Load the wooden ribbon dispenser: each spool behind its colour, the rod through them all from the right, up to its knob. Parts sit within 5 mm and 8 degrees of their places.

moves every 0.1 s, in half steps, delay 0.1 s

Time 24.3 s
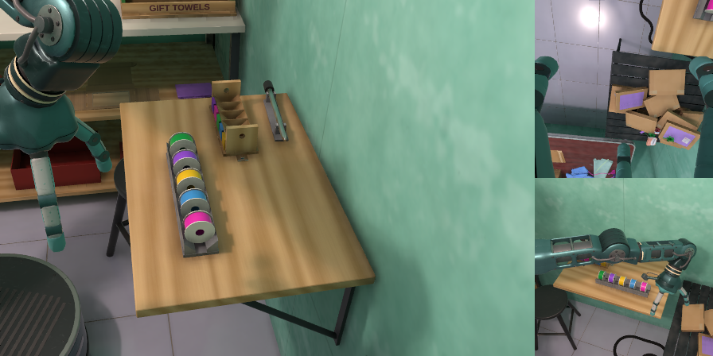C540 R442618386500600500599500485148t500416653i573542653m427542653e413540425

hold
R501502498498502499500
R508510493493506496500
R522522485483512493500
R535536479474520489500
R543544474468528484500e500570521
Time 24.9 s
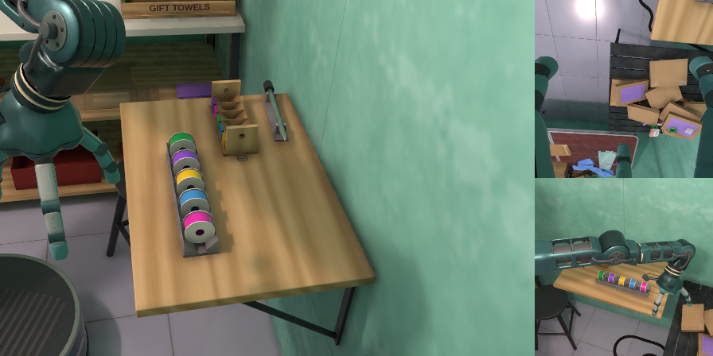C540 R445621383503600492597495478148t500416653i573542653m427542653e413543426

R546546473464534479500e496576523
R543544474463538476500
R537538480464538474500
R529530487468536475500
R519524495476532477500
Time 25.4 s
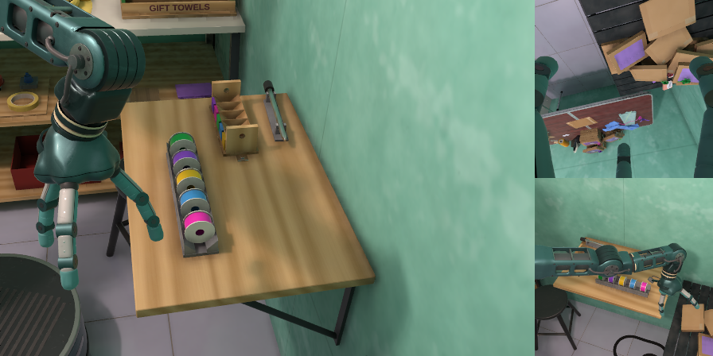C540 R456632376513589457582466455148t500416653i573542653m427542653e413562432

R513514498482524483500
R505508499490514489500
hold
hold
R500500500
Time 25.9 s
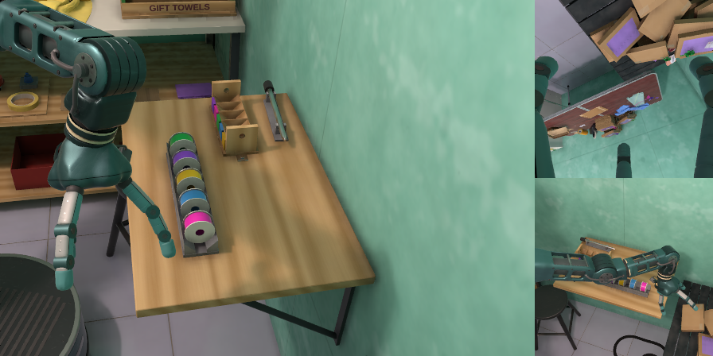C540 R459635375515582445570452447148t500416653i573542653m427542653e410572437

hold
hold
B507500503
B521500510
B537501518
B549501524
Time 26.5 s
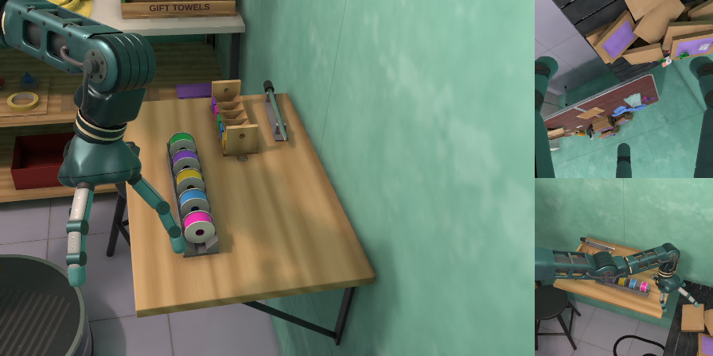C540 R465634377517582446571451449148t500416653i573542653m427542653e414572437

R517510503499500502500 B556501525
R511506502 B557501525
B552501525
B542501521
B528501514
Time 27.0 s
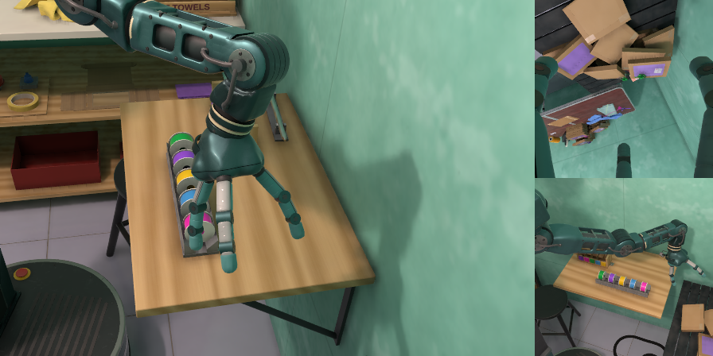C540 R506636387521582447576452456148t500416653i573542653m427542653e446573443

B512500505
hold
hold
hold
hold
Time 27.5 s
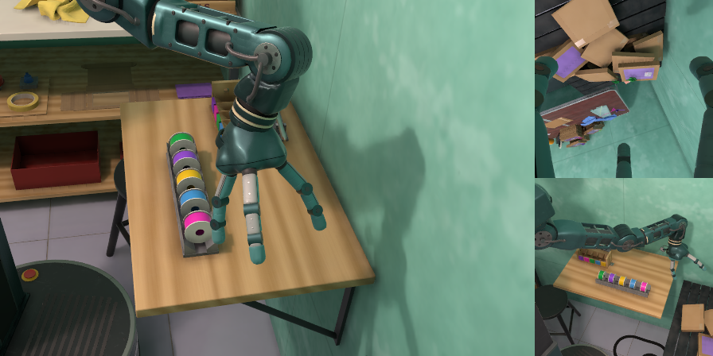C540 R510635389523582447576451457148t500416653i573542653m427542653e454573444

hold
hold
R500508500e500508500
R496520500e500522500
R496536500e500534500
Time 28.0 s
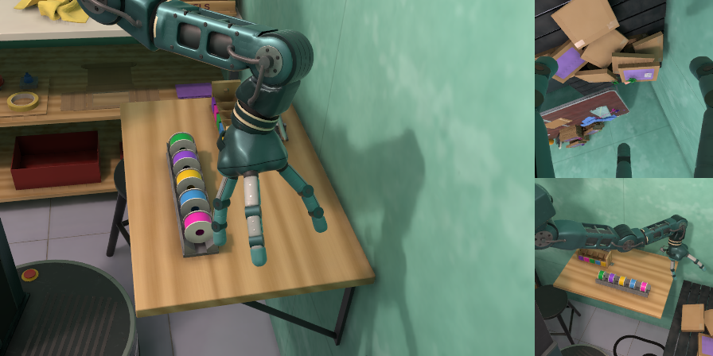C540 R511636389522582448576452457148t500416653i573542653m427542653e454574444

R500548500e501536498
R503548499e503536499
R504542500e501538498
R500542500e500540500
R497538501e500540500
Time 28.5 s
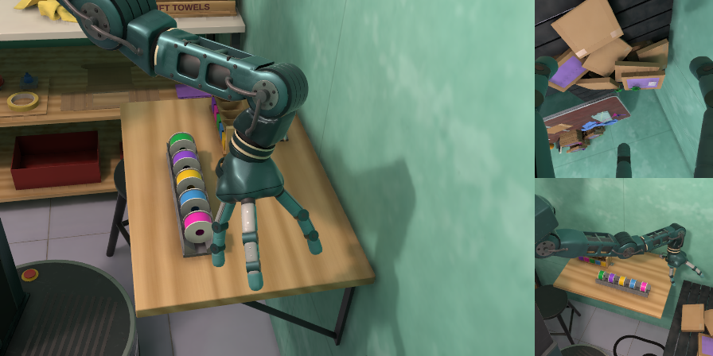C540 R511648389522582448576452457148t500416653i573542653m427542653e454583444

R498536499e500538500
R500534500e500540500
R502528501e499542502
R502514501e499530502
hold
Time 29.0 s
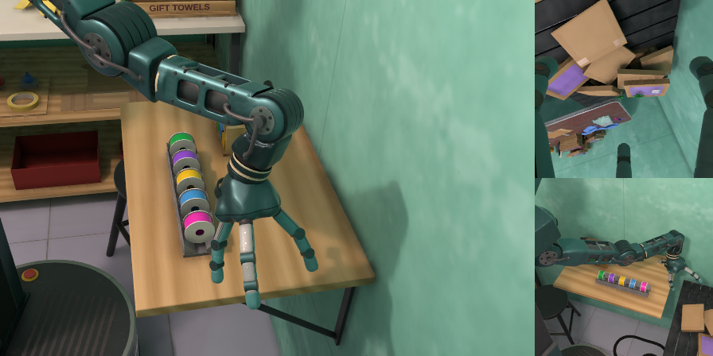C540 R511657389523582448576452457148t500416653i573542653m427542653e454594444

hold
hold
hold
Rt500502500i498499500m502499500
R500500500t500508500i493496500m507496500
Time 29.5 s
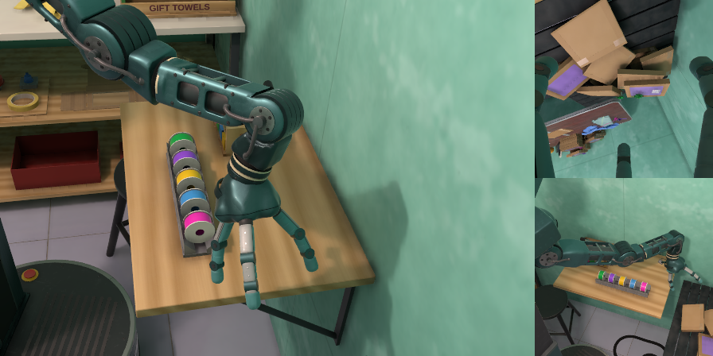C540 R511657389523582448576452457148t500416653i573542653m427542653e454595444

R500496500t500512500i490494500m510494500
R500494500t500511500i490495500m510495500
R500496500502504497500t500508500i491495500m509495500
R500498500504512493500t500505500i491495500m509495500
R498500499511522490500t500505500i491495500m509495500
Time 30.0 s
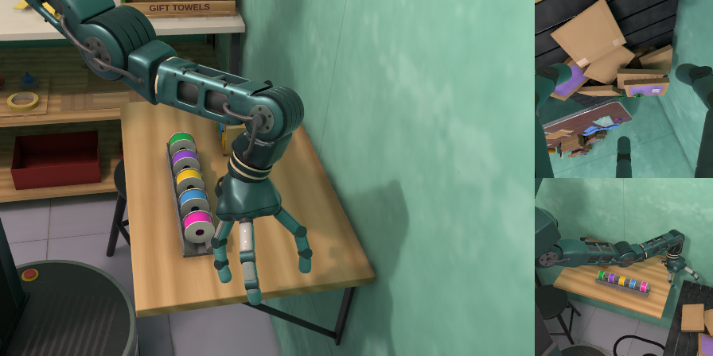C540 R511656389523582448574451455120t500431653i559534653m441534653e454596444

R500500500515532486500t500506500i491495500m509495500
R499500502517542482500t500507500i490495500m510495500
R497500505519546479500t500508500i490494500m510494500
R491500516519546476500t500508500i490494500m510494500
R483502529516542477500t500508500i492495500m508495500
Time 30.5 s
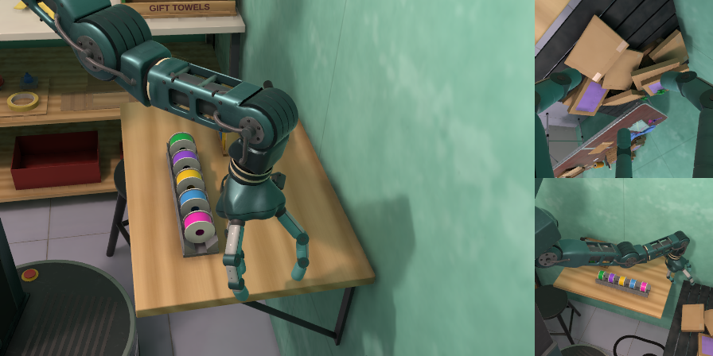C540 R510656390519586453545450426091t500441653i544526653m456526653e453593440

R474504545513540478500t500508500i496497500m504497500
R469504558510540478500t500508500i497498500m503498500
R465506568510540478500t500501500
R463506571510542476500t500508499i487493497m513493497
R459504574506544474500t500502500i499500500m501500500
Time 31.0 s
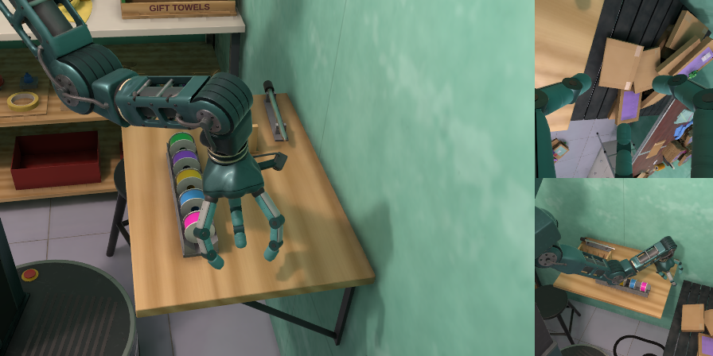C540 R503657404520587455503454411074t500451653i537522653m463522653e440614448

R456504579504548472500t500505500i502501500m498501500
R456506583503550471500
R455506585499552469500
R454506587496552472500
R455508585495550474500
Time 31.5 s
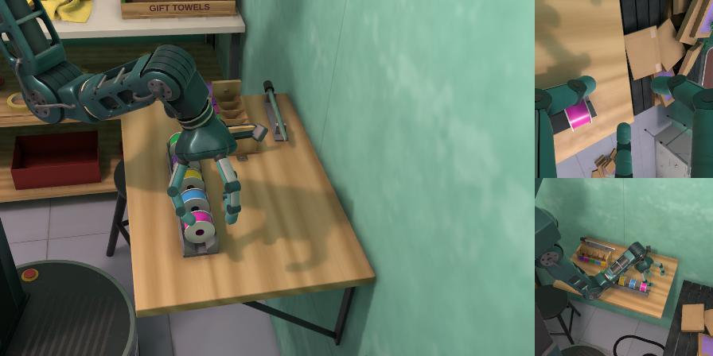C540 R491659426520583448452462421069t500457653i537521652m463521652e420632466

R459514578494542478500
R463520567494534483500
R476518546496520491500
R489512523498510496500
R498506508
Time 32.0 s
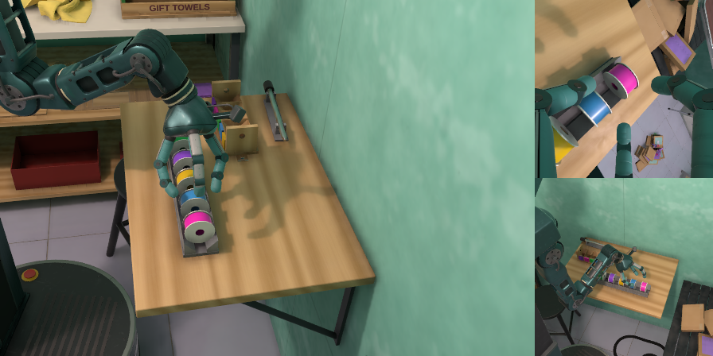C540 R482662443515577438425468442069t500457653i537521652m463521652e401639479

R499504502
hold
hold
R499506502
R498512503
R498520503
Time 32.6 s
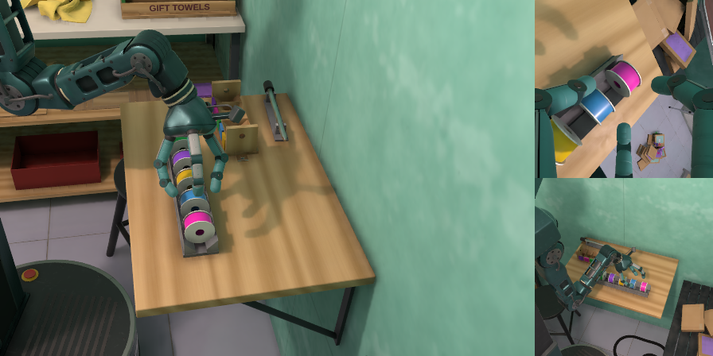C540 R482663444515577438425468443069t500457653i537521652m463521652e400639480

R498526503t500503500i498499500m502499500
R498530503t500504499i496497499m504497499
R499528502t500502500i498499500m502499500
R500520500t500502500i499499500m501499500
R500512500t500505499i495497499m505497499
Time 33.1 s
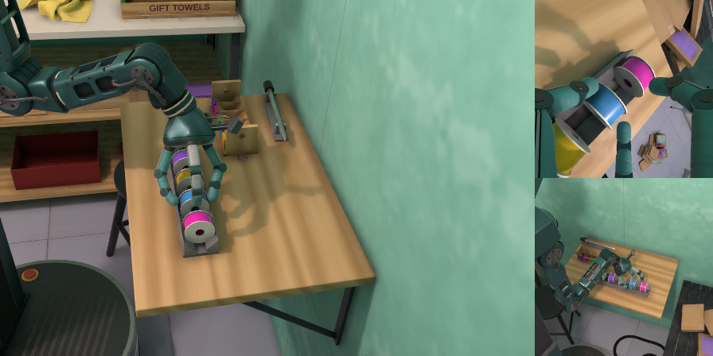C540 R481670445514577438425468443063t500460652i534520652m466520652e397639480

Rt500501500i499499500m501499500
Rt500504499i496497499m504497499
Rt500507498i493496498m508496498
Rt500509498i491495498m510494498
Rm509495498
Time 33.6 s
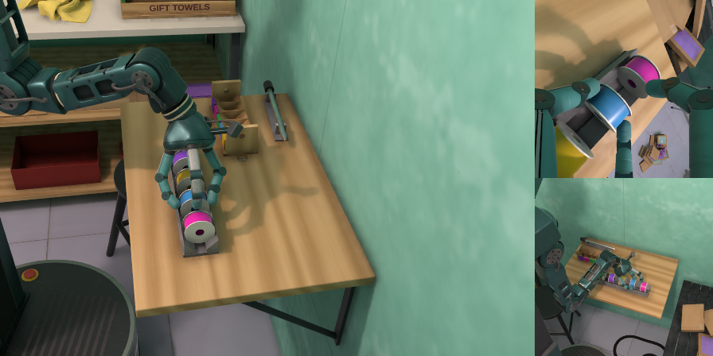C540 R481672445515577438425468443056t500462652i529517651m468518652e397639480

Rt500510498i495497499m510494498
hold
Rt500509498
hold
hold
R500496500
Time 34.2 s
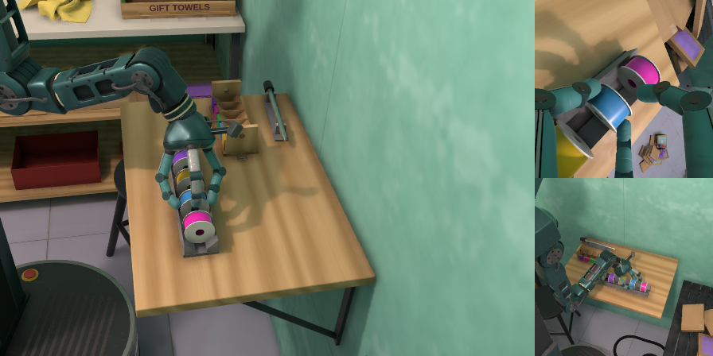C540 R481672445515577438425468443049t500463652i522513649m469518652e397639480

R500488500
R500470500
R500454500
R501442505
R506436517
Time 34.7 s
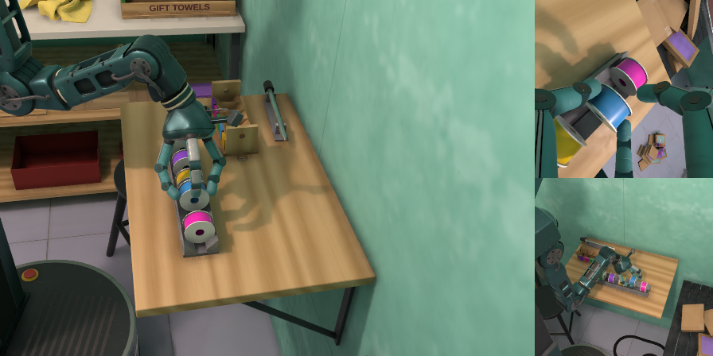C540 R481664445515577438425468442049t500463652i522512649m469518652e398639480

R514446552
R521462587
R527476613502500501500
R530488627
R531494629
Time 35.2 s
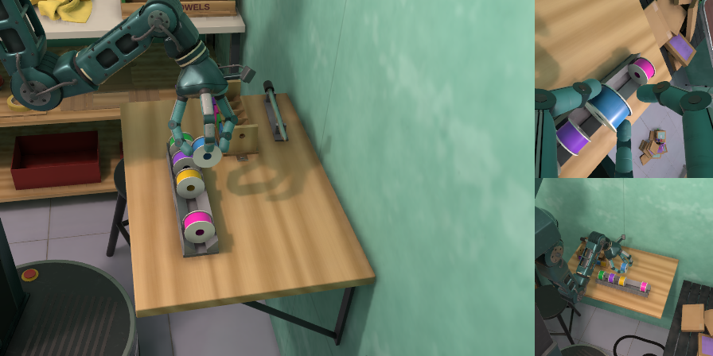C540 R486653465515577438425468442049t500463652i522512649m469518652e407637483

R529496628
R530496627
R530498627
R529508621
R525518607
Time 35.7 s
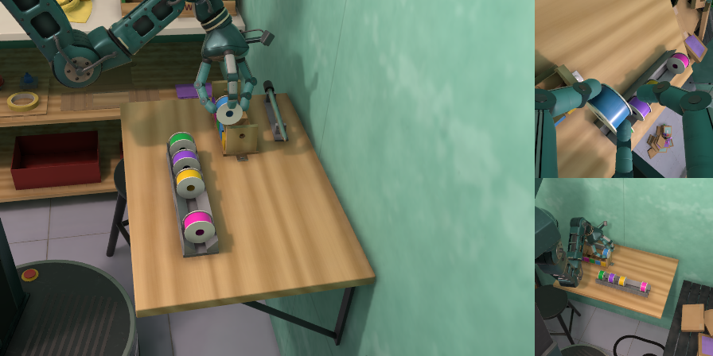C540 R495652500514577438425468442049t500463652i522512649m469518652e420632496

R517518570
R508514535
R503506511
hold
R501500498503498499500
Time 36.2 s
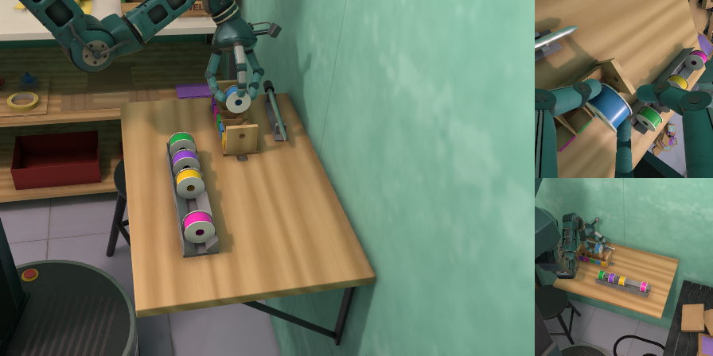C540 R498656513514577438425468442049t500463652i522512649m469518652e425628505

hold
hold
R500506500500502500500
R500512500
R500524500497502501500
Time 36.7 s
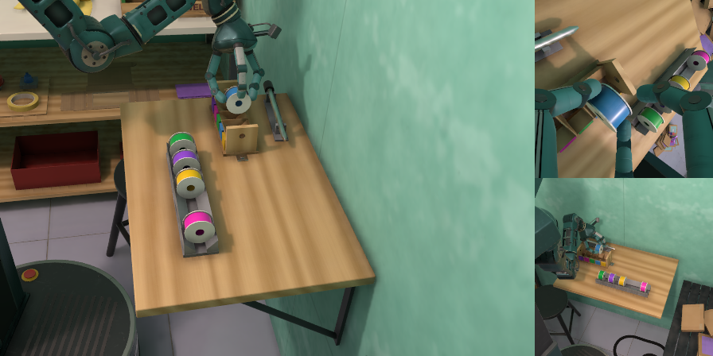C540 R498657513515578439425469442049t500463652i522512649m469518652e424629504

R500532500m511493496
R500538500
R500538500
R501536498
R501532498
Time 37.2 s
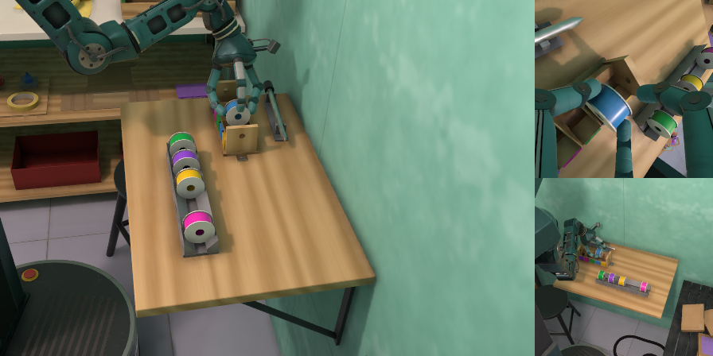C540 R498666513514577438424468443049t500463652i522512649m469518652e423629504

R500524500
R500512500t500506499m508495498
R500504500t500502499m503498499
Rt500499500m499500500
R500502500t500499500i501501500
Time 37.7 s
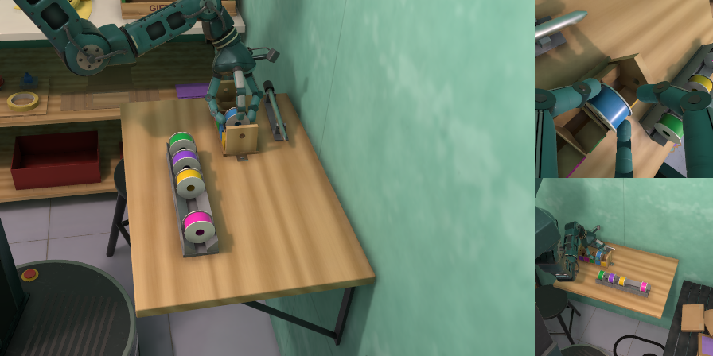C540 R498670513514577438424468443050t500462652i522512649m468518652e422630503

Rt500498500i502501500m499501500
Rt500497500i503502500m498501500
Rt500494500i508504501m495503500
Ri512507502m495503500
Rt500498500i511506502m497502500
Rt500501500i508504502
hold
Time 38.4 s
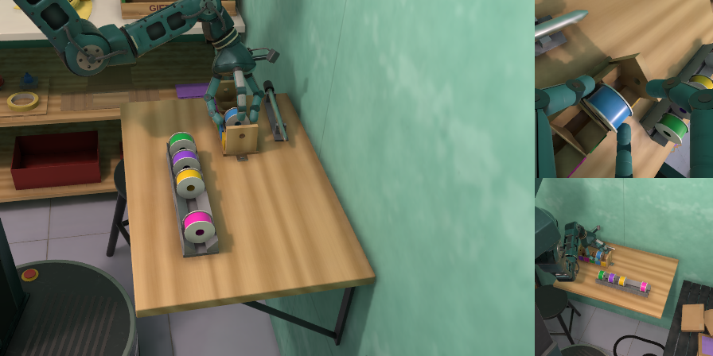C540 R498670513514577438424468443067t500456652i533519651m462522652e422630503

Ri502501501
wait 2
R500494500
R499486497i501500500
R497470489502500501500
R491458476508500502500
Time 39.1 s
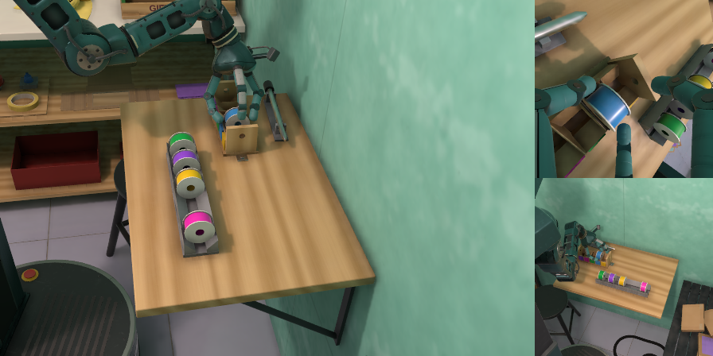C540 R498669513514577438424468443069t500457652i537521652m462522652e422630503

R483452446519502504500
R474456418526502506500
R468472400530500508500
R466488395532500509500
R466498395534500508500
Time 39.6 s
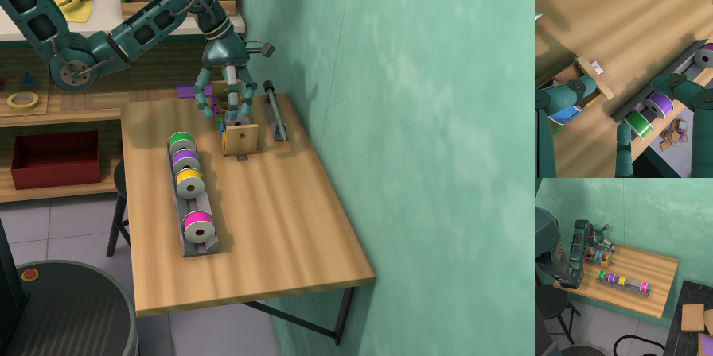C540 R493659497511588454425476438070t500457652i537522652m462522652e418634492

R465504397534502508500
R465508397533502510500
R467510398532500509500
R470520401531500506500
R472528412528500507500
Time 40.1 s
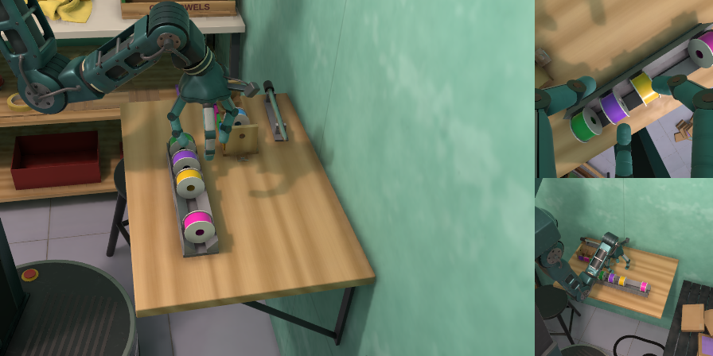C540 R483660470503599484427491433070t500457652i537522652m462522652e413636477

R482524443518500506500
R493516473508502502500
R498508492
hold
R499500502
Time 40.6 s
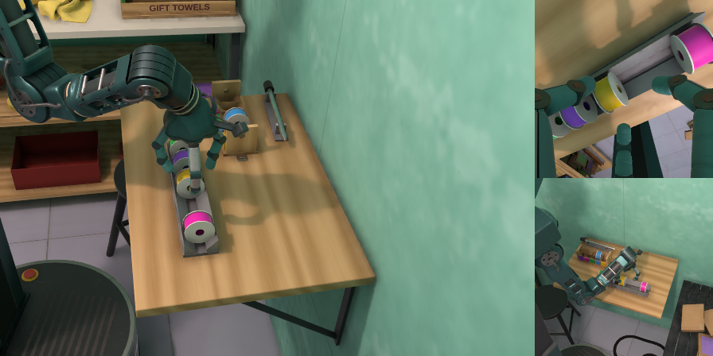C540 R479665457500600499426500432070t500457652i537522652m462522652e412636471

hold
R500502500502500501500
R500506500502498501500
R500510500
R499518502500498500500
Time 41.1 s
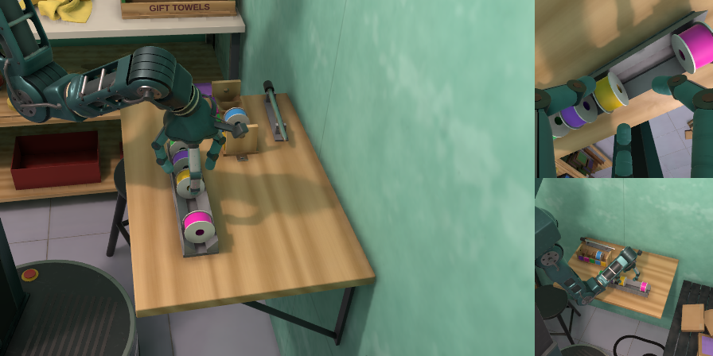C540 R479666457500600499427499432070t500457652i537522652m462522652e412636471

R499526502502498501500t500502500i498499500m502499500
R500528500i496498500m503498500
R500526500t500506499i492495498m508496499
R500520500t500504500i497498500m503498500
R502512501i497498500m502499500
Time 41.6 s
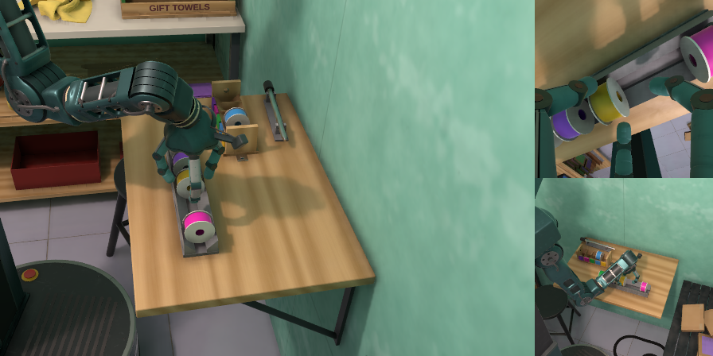C540 R478672457499600500427500431063t500460652i534519652m466520652e410636472

Rt500505500i494496499m506497499
R500502500t500508498i489494497m511494497
hold
Rt500509498i493496498m512493497
hold
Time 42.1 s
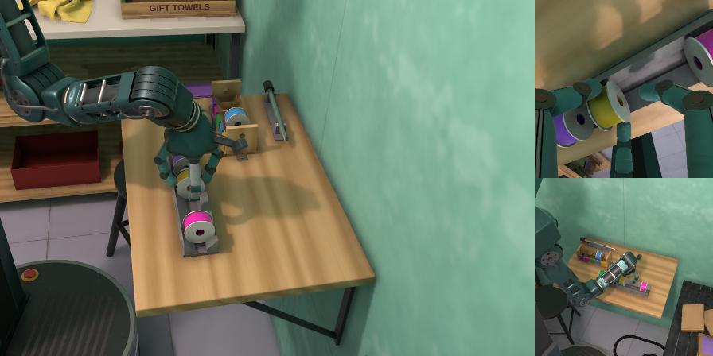C540 R478674457499600500427500431050t500463652i523513650m469518652e409636472

hold
Rt500509498
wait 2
R500496500
R500486500
R500468500
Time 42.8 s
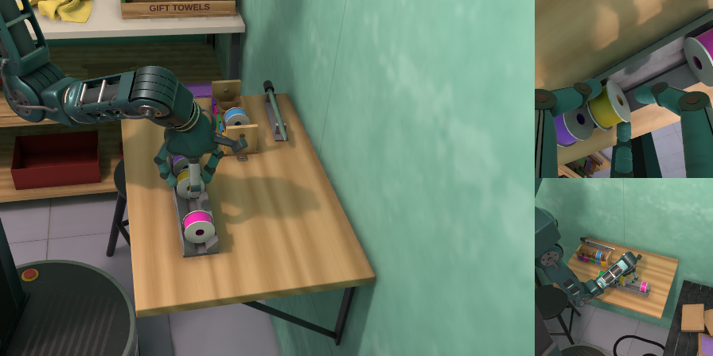C540 R478673457499600500427500431047t500464652i520511649m469518652e409636472

R501450503
R510442515
R518444533
R532458565
R544474591
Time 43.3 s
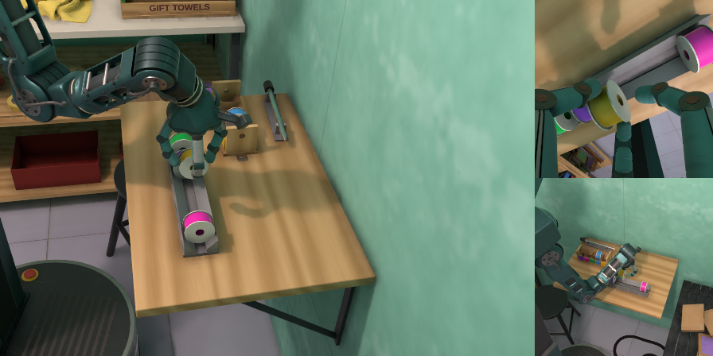C540 R480661461500600500427500431047t500464652i520511649m469518652e414635471

R551486604
R549490607
R550492605
R549494603503500499500
R543500590
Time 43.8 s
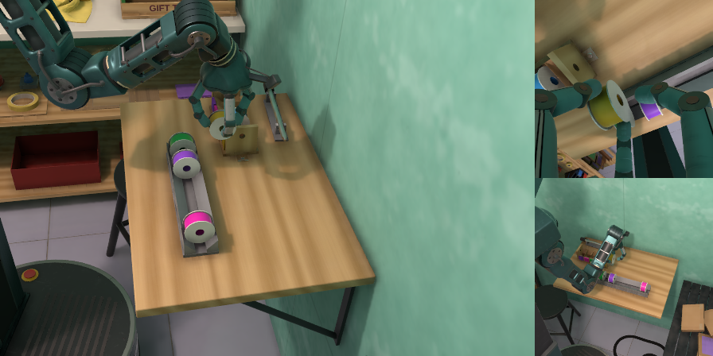C540 R493657487499600500427499431047t500464652i520511649m469518652e424632479

R533504570
R519508539
R506508513
R500506500
hold
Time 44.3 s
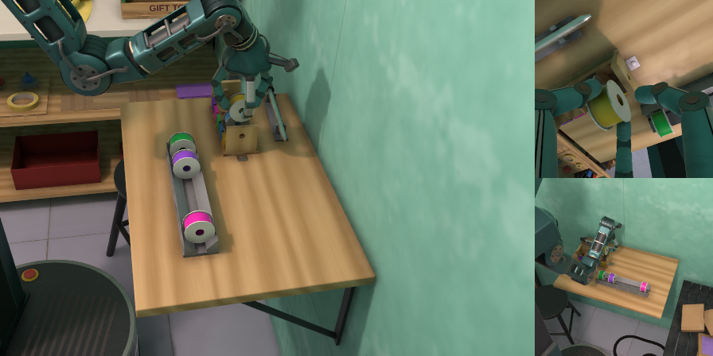C540 R501658503499600500427499431047t500464652i520511649m469518652e430629485

hold
hold
R500504500
R500512500
R501522498
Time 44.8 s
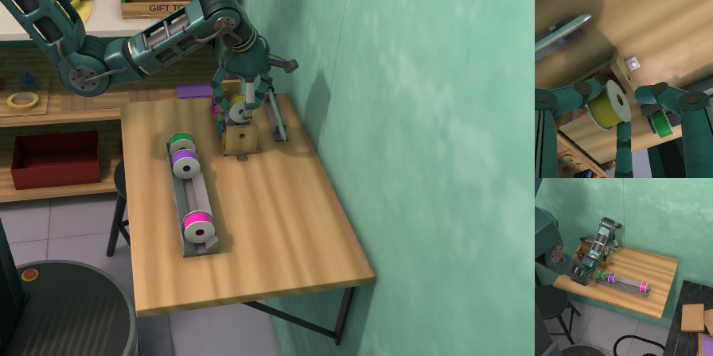C540 R501659503499600501427500431047t500464652i520511649m469518652e429630485

R501532498
R500536500
R500536500499500497500
R500536500
R498534499
